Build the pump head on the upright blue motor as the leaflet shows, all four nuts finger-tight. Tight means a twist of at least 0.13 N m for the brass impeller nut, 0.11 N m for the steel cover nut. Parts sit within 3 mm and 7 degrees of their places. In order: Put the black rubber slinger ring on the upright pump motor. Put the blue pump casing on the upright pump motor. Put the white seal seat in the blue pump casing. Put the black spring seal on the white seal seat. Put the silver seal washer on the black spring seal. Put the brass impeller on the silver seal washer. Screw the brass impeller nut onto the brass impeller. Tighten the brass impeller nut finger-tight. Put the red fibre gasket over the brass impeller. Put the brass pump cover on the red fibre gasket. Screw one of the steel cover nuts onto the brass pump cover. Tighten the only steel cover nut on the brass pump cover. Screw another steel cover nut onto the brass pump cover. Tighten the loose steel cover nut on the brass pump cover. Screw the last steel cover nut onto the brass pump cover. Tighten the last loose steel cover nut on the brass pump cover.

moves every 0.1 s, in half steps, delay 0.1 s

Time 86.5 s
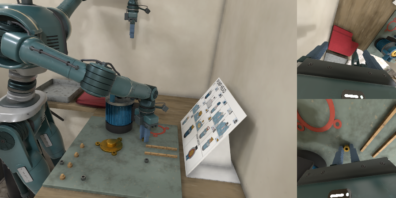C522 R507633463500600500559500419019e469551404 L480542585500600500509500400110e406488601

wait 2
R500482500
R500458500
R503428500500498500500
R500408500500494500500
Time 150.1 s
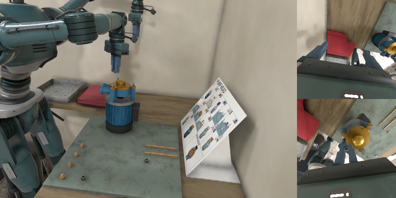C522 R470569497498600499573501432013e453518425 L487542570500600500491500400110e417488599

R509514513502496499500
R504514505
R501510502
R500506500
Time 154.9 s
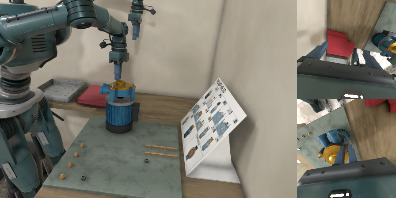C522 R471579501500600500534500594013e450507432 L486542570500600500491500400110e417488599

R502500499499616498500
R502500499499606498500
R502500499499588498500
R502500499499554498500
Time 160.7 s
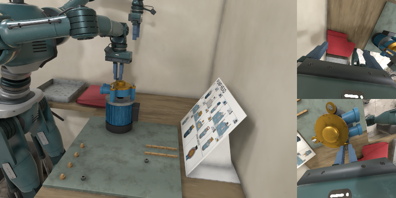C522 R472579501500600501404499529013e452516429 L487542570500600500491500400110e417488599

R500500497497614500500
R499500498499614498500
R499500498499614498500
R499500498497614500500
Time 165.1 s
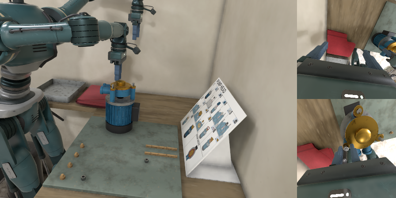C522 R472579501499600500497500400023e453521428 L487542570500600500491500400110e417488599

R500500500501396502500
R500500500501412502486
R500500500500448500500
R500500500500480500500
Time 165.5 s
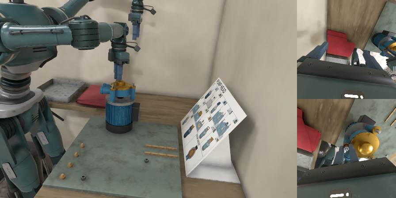C522 R472579501500600500557500418017e454523428 L487542570500600500491500400110e417488599

hold
R500500500500508500500
R500500500499546498494
R500500500499588498500
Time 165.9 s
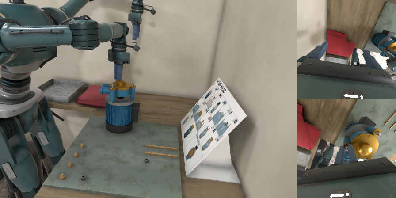C522 R472579501500600500560500420013e454523428 L487542570500600500491500400110e417488599

R500500500499608498500
R500500500499612498500
R500500500499612498500e498484504
R500500500499614498500
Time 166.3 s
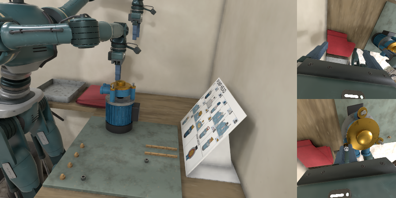C522 R472580501500600500488500401013e453522428 L487542570500600500491500400110e417488599

R500500500499616498500
R500500500499614498500
R500500500499612498500
R500500500499612498500
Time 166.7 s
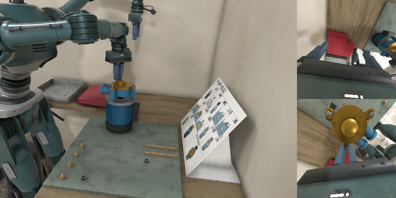C522 R472580501500600500418500442013e453519429 L487542570500600500491500400110e417488599

R500500500499614498500
R500500500499614498500
R500500500499612498500e496480501
R500500500500614497500
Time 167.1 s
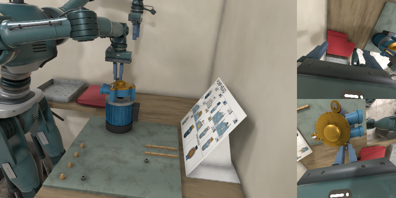C522 R472580501500600500402500520013e453517429 L487542570500600500491500400110e417488599

R500500500500614497500
R499500498500614500500
R500500497500614500500
R500500500499614498500
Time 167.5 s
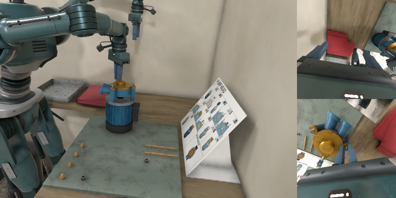C522 R472580501500600500448500585013e452514430 L487542570500600500491500400110e417487599

R500500500499614498500
R502500499499612498500e492476506
R502500499499614498500
R502500499499614498500
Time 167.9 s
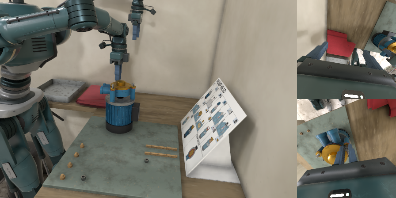C522 R472580501500600500526500596013e451510431 L486542570500600500491500400110e417488599

R502500499499614498500
R502500499499612498500
R502500499499602498500
R502498499499586498500
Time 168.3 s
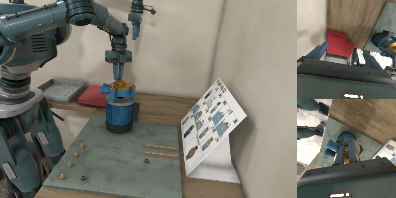C522 R471580501500600500588500547013e449505432 L486542570500600500491500400110e417488599

R502498499499552498500
R502498499499520498500
hold
hold
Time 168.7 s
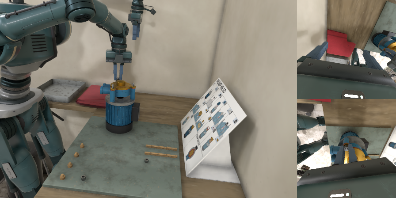C522 R471580501500600500599500517013e448503433 L487542570500600500491500400110e417488599

R502498499500500500510
hold
hold
hold
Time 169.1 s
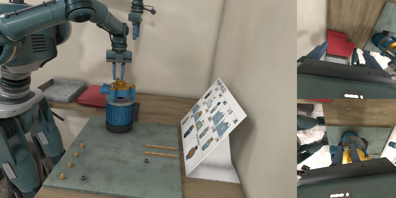C522 R472580501500600500599500517023e448503433 L487542570500600500491500400110e417488599

R498502501499492498500
R500502500500454500500
R500500500500412500500
R500500500500390500500
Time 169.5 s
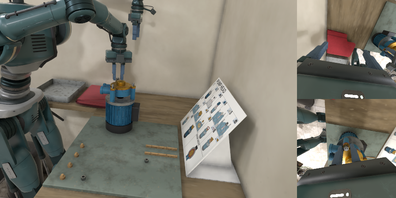C522 R472580501500600500593500537023e449504433 L486542570500600500491500400110e417488599

R498500501500386500500
R500500500500388503500
R500500500500386503500
R500500500500386500500
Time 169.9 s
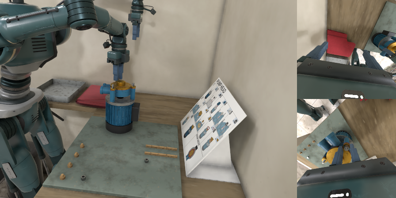C522 R472580501500600500536500593023e450508431 L486542570500600500491500400110e417488599

R500500500500386500500
R500500500500386500500e504514495
R498502501501388502500
R500500500501386502500
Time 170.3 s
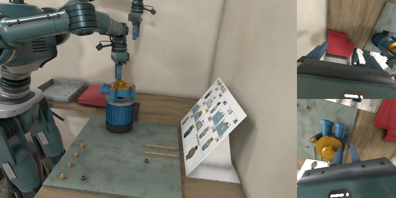C522 R472580501500600500457500590023e452512430 L487542570500600500491500400110e417488599

R500500500500386500500
R500500500500386500500
R498500501501386502500
R500500500500386500500
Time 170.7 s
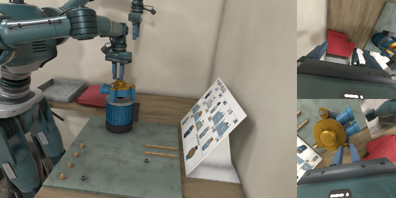C522 R471580501500600500404500529023e452516429 L487542570500600500491500400110e417488599

R500500500500388500500
R500500500498388501500
R500500500498386501500
R500500500501386502500e500504497
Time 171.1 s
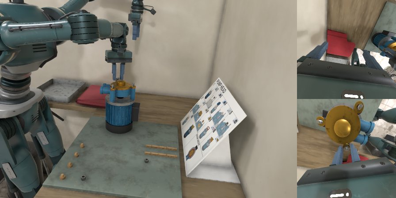C522 R472580501500600500413500450023e453519429 L487542570500600500491500400110e417488599

R500502500501386502500
R500500500500386500500
R500500500500388500500
R500500500500386503500
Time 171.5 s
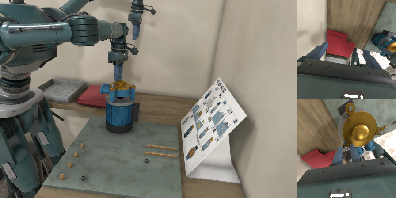C522 R472580501500600500477500403023e453521429 L487542570500600500491500400110e417488599

R500500500500388503500
R500500500500396500500
R500500500500414500486
R500500500500448500500
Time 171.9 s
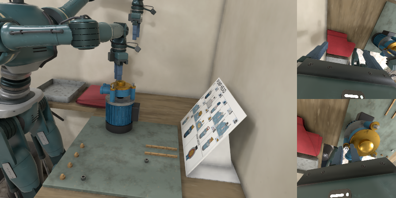C522 R472580501500600500552500414023e454523428 L487542570500600500491500400110e417488599

hold
hold
R500500500500508500500
R500500500500546500494
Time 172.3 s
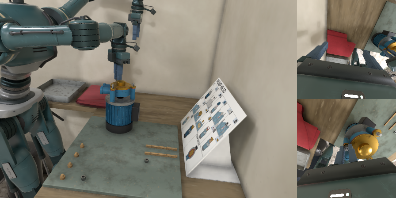C522 R472580501500600500564500423014e454523428 L487542570500600500491500400110e417488599

R500500500500588500500
R500500500500608500500
R500500500499612498500
R500500500499614498500e497484500
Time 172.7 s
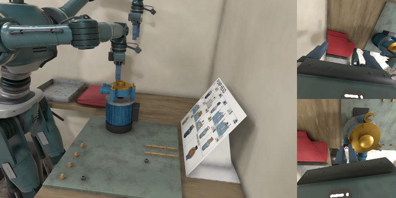C522 R472580501500600500508500400013e453523428 L487542570500600500491500400110e417488599

R500500500499614498500
R500500500499614498500
R500500500499614498500
R500500500499614498500
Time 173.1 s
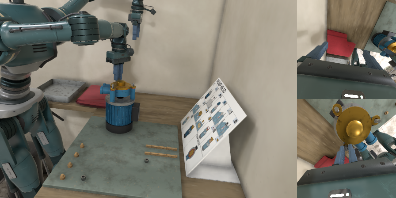C522 R472580501499600500433499426013e453520429 L487542570500600500491500400110e417488599

R500500500499614498500
R500500500500612497500
R500500500500614497500
R500500500499614498500
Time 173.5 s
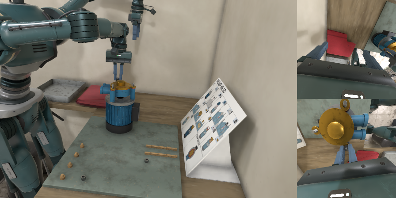C522 R472580501500600500400500499013e453518429 L487542570500600500491500400110e417488599

R500500500499614498500e495478504
R500500500499614498500
R499500498499614498500
R500500497499612498500
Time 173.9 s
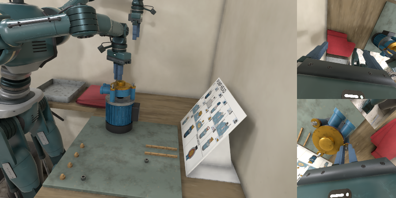C522 R472580501500600500432499573013e452515429 L487542570500600500491500400110e417488599

R500500500499614498500
R500500500499614498500
R502500499499612498500
R502500499499614498500
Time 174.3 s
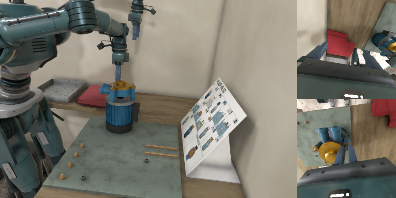C522 R472580501500600501507499600013e451511430 L487542570500600500491500400110e417488599

R502500499499612498500
R502500499499612498500
R502500499499612498500e489472513
R502500499499604498500
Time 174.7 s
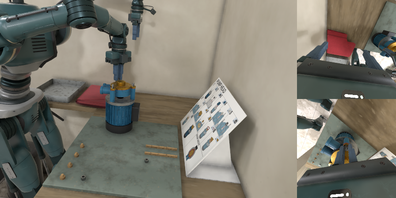C522 R472580501500600501577500564013e450508431 L486542570500600500491500400110e417488599

R502500499499588498500
R502500499499554498500
hold
hold
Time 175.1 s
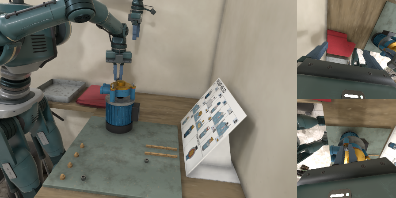C522 R471580501500600500599500517013e448503433 L486542570500600500491500400110e417488599

hold
R502500499500500500510
hold
hold
hold
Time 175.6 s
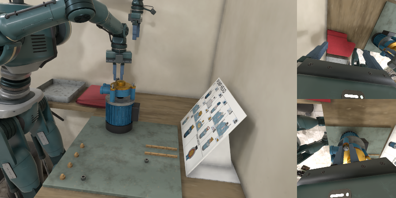C522 R472580501500600500599500517023e448503433 L487542570500600500491500400110e417488599

R498500501500474500500
R498500501500432500500
R500500500498400501500
R500500500498388501500
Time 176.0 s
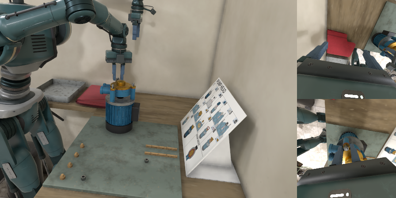C522 R472580501500600500593500538023e449504432 L486542570500600500491500400110e417488599

R500500500500386500500
R500500500501386502500
R500500500501388502500
R500500500500386500500
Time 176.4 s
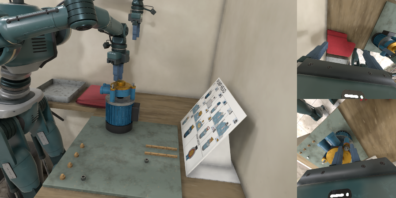C522 R472580501500600500536500593023e451509431 L487542570500600500491500400110e417488599

R500500500500388500500
R498500501501386502500
R500500500500386500500
R500500500500388500500
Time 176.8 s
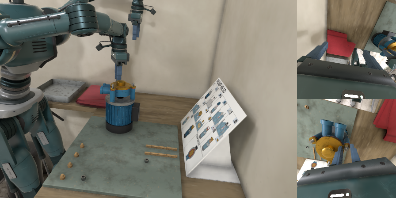C522 R472580501500600500456500590023e452514429 L487542570500600500491500400110e417488599

R500500500500386500500
R500500500501386502500e503508500
R500502500498388501500
R500500500500386500500
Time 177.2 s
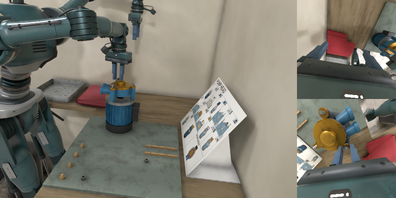C522 R472580501500600500404500529023e453517429 L487542570500600500491500400110e417488599

R498500501501388502500
R500500500501386502500
R500502500500386500500
R500500500500386500500
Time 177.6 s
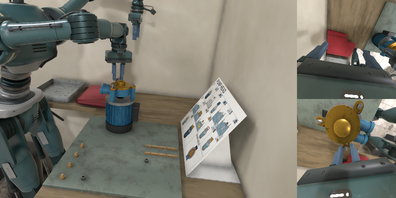C522 R472580501500600500413500450023e453519429 L487542570500600500491500400110e417488599

R500500500498386501500
R500500500498386501500
R500500500501386502500
R500500500501388502500
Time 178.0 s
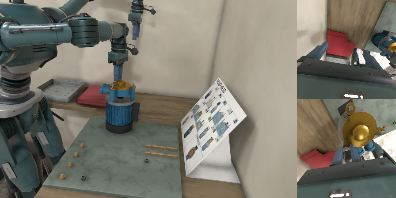C522 R472580501500600499468499405023e453522429 L487542570500600500491500400110e417488599

R500500500500392500500
R498500501500404500500
R500500500500428500486
R502500499500466500500
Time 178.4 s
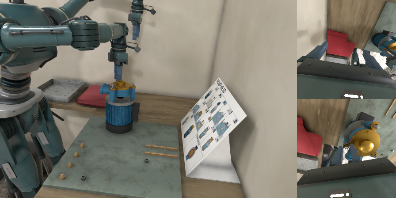C522 R472580501500600500552500414023e454524428 L487542570500600500491500400110e417488599

R500500500
hold
R500500500500524500500
R500500500500568500494
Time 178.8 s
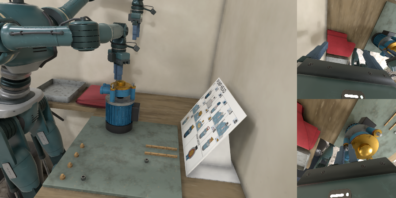C522 R472580501500600500564500423014e454524428 L487542570500600500491500400110e417488599

R500500500500600500500e498486501
R500500500500610500500
R500500500499612498500
R500500500499614498500
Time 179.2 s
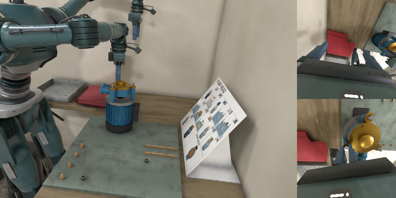C522 R472580501500600500508500400013e453522428 L487542570500600500491500400110e417488599

R500500500499612498500
R500500500500612500500
R500500500500612500500
R500500500499614498500
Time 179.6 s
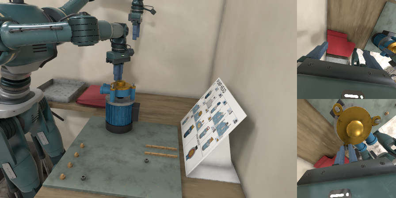C522 R472580501500600500433500426013e453520429 L487542570500600500491500400110e417488599

R500500500499614498500
R500500500499612498500
R500500500499614498500e497482502
R499500498499614498500
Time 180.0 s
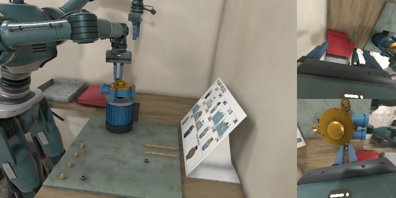C522 R472580501500600500400500498013e453518429 L487542570500600500491500400110e417488599

R499500498499614498500
R499500498499612498500
R500500500499614498500
R500500500499612498500
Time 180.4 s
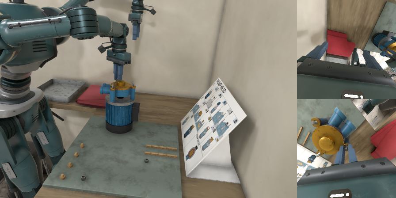C522 R472580501500600500430500572013e452515429 L487542570500600500491500400110e417488599

R500500500499604498500e494478505
R499500498499588498500
R499500498499572498500
R500500500500556500500
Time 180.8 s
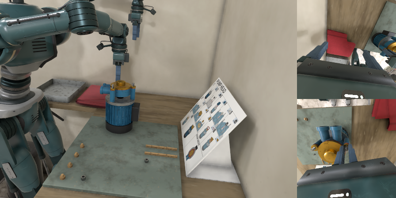C522 R472580501500600500497500600013e451512430 L487542570500600500491500400110e417488599

R500500500500544500500
R500500500500534500500
R500500500500522500500
hold
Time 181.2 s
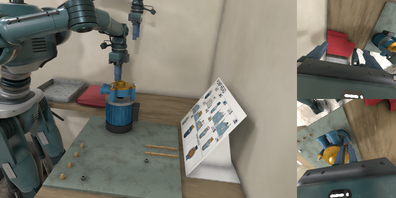C522 R472580501500600500530500595013e451510431 L487542570500600500491500400110e417488599

hold
R500500500500502500511
hold
hold
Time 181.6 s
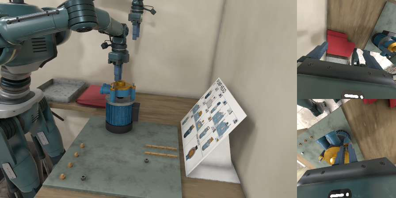C522 R472580501500600500533500594016e451510431 L487542570500600500491500400110e417488599

hold
hold
hold
R500480497
R506460491500496500503
